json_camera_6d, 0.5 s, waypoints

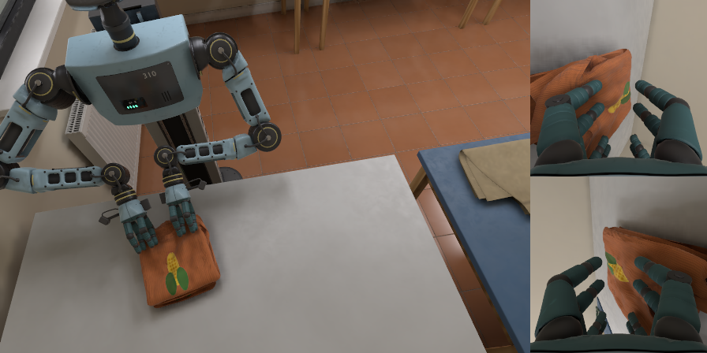R -344 198 913, 41 91 -1, -16 8 98, 42, tips 19 -29 131, 19 29 131, -19 29 131, -19 -29 131. L -230 155 930, 29 96 -3, 9 -6 -99, 43, tips 19 29 131, 19 -30 131, -19 -29 131, -19 30 131. Base. Camera 1753, -6 -53 -84
{"right": {"position": [-0.344, 0.198, 0.913], "rotation": [-0.900, 0.399, -0.176, -0.156, 0.082, 0.984], "gripper": 0.042, "thumb": [0.019, -0.029, 0.131], "index": [0.019, 0.029, 0.131], "middle": [-0.019, 0.029, 0.131], "ring": [-0.019, -0.029, 0.131]}, "left": {"position": [-0.230, 0.155, 0.930], "rotation": [0.953, -0.284, 0.105, 0.091, -0.062, -0.994], "gripper": 0.043, "thumb": [0.019, 0.029, 0.131], "index": [0.019, -0.030, 0.131], "middle": [-0.019, -0.029, 0.131], "ring": [-0.019, 0.030, 0.131]}, "base": [0.000, 0.000, 0.000]}

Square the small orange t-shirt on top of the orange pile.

{"right": {"position": [-0.344, 0.193, 0.905], "rotation": [-0.900, 0.398, -0.177, -0.156, 0.084, 0.984], "gripper": 0.042, "thumb": [0.019, -0.029, 0.131], "index": [0.019, 0.029, 0.131], "middle": [-0.019, 0.029, 0.131], "ring": [-0.019, -0.030, 0.131]}, "left": {"position": [-0.230, 0.151, 0.923], "rotation": [0.953, -0.284, 0.105, 0.090, -0.063, -0.994], "gripper": 0.042, "thumb": [0.019, 0.030, 0.132], "index": [0.019, -0.029, 0.131], "middle": [-0.019, -0.028, 0.131], "ring": [-0.019, 0.030, 0.131]}, "base": [0.000, 0.000, 0.000]}
